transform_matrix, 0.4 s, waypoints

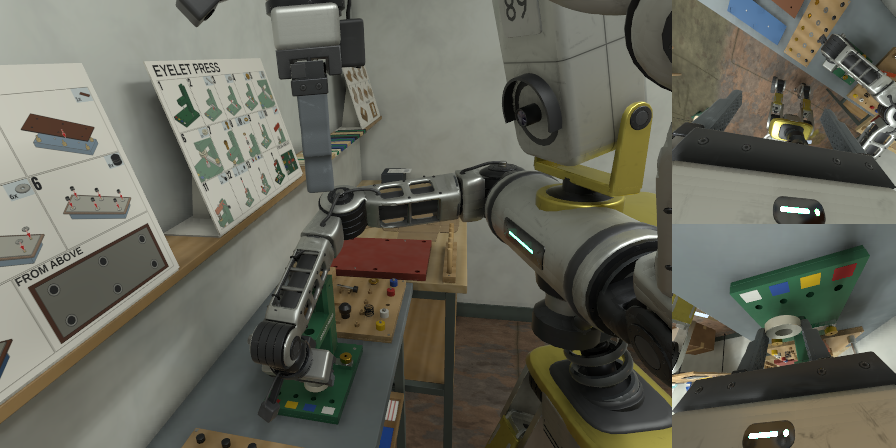R 426 -114 884, -20 -57 -80, 94 -33 -1, 46. L 376 147 1347, 0 0 -100, 0 -100 0, 110. Base. Camera 369 530 1429, -1 -94 -35, -100 4 -8
right matrix: 0.257 0.945 -0.203 0.426 0.756 -0.327 -0.567 -0.114 -0.602 -0.007 -0.798 0.884; gripper: 0.046
left matrix: 1.000 0.000 0.001 0.376 0.000 -1.000 0.000 0.147 0.001 0.000 -1.000 1.347; gripper: 0.110
base: 0.000 0.000 0.000

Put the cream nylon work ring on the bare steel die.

right matrix: 0.309 0.920 -0.240 0.452 0.725 -0.391 -0.567 -0.116 -0.616 0.002 -0.788 0.881; gripper: 0.036
left matrix: 1.000 0.001 0.001 0.376 0.001 -1.000 0.000 0.147 0.001 0.000 -1.000 1.347
